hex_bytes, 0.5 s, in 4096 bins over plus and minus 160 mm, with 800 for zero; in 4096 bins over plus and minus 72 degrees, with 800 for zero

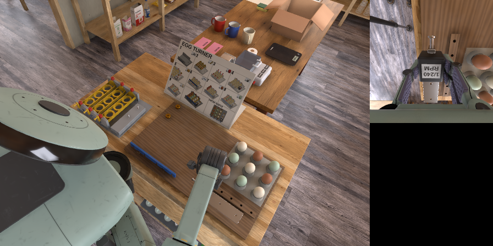R 115 886 349, 0 100 0, 59 0 81, 47. Base. Camera 985, 3 80 60, 100 -4 0

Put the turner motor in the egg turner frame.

CF68666BF7F67FB640AEA800800800
